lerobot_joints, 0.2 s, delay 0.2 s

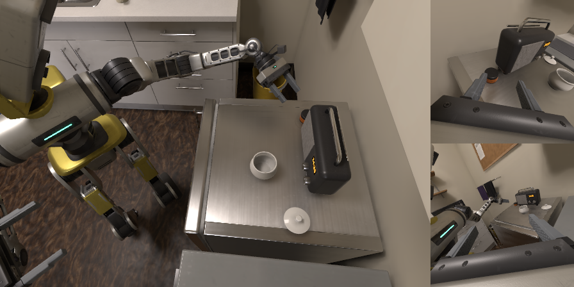R joints 31 22 7 122 -68 88 -18, 346 -105 275, -4 100 -7, 99 3 -14, 110. L joints 149 129 -115 83 -83 61 -47, 346 670 102, 90 1 -43, 2 -100 1, 64. Torso joints 362. Camera 653 125 748, -43 28 -86, 63 77 -6
{"right_j1.pos": 31.5, "right_j2.pos": 22.0, "right_j3.pos": 6.6, "right_j4.pos": 122.1, "right_j5.pos": -67.6, "right_j6.pos": 88.4, "right_j7.pos": -18.2, "right_grip.pos": 100, "left_j1.pos": 149.2, "left_j2.pos": 129.0, "left_j3.pos": -115.4, "left_j4.pos": 83.4, "left_j5.pos": -83.0, "left_j6.pos": 60.6, "left_j7.pos": -47.2, "left_grip.pos": 58, "t1.pos": 362.1}

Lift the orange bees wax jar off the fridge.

{"right_j1.pos": 31.7, "right_j2.pos": 22.0, "right_j3.pos": 6.6, "right_j4.pos": 122.0, "right_j5.pos": -67.5, "right_j6.pos": 88.4, "right_j7.pos": -18.0, "right_grip.pos": 100, "left_j1.pos": 152.1, "left_j2.pos": 124.8, "left_j3.pos": -125.3, "left_j4.pos": 72.4, "left_j5.pos": -77.2, "left_j6.pos": 52.8, "left_j7.pos": -55.0, "left_grip.pos": 58, "t1.pos": 360.8}
